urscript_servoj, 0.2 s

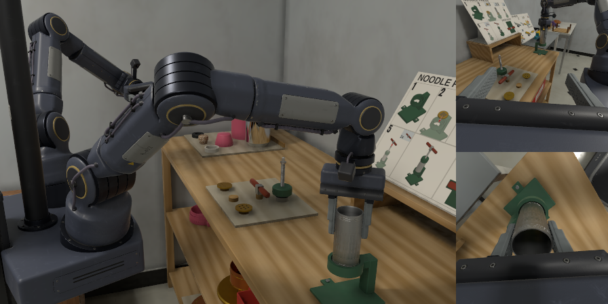R joints 78 34 58 74 133 -80 125, 388 -580 156, 0 0 -100, -55 83 0, 50. L joints 41 23 15 97 51 91 51, 428 215 285, 7 -99 -13, -100 -6 -5, 110. Torso joints 463. Base. Camera -262 -1044 546, 59 75 -30, 79 -61 0
servoj([1.3565, 0.5875, 1.0106, 1.2850, 2.3274, -1.3881, 2.1861]) # right
rq_move(140) # right
servoj([0.7069, 0.4071, 0.2670, 1.6997, 0.8835, 1.5875, 0.8844]) # left
rq_move(0) # left
set_torso([0.463])
set_base([0.000, 0.000, 0.0000])

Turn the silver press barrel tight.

servoj([1.3121, 0.5545, 0.9134, 1.2845, 2.3896, -1.3559, 2.6167]) # right
rq_move(160) # right
set_base([0.000, 0.000, -0.0001])
